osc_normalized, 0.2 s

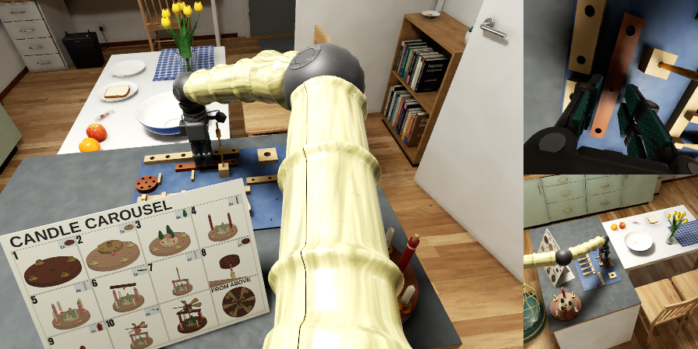R 944 -72 50, -1 0 -100, -100 -1 1, 34. Base. Camera 158 -214 698, 73 -3 -69, -8 -100 -4

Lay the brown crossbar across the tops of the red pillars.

[0.002, -0.002, -0.025, -0.007, -0.001, 0.007, 0.39, 0.000, 0.000, 0.000]
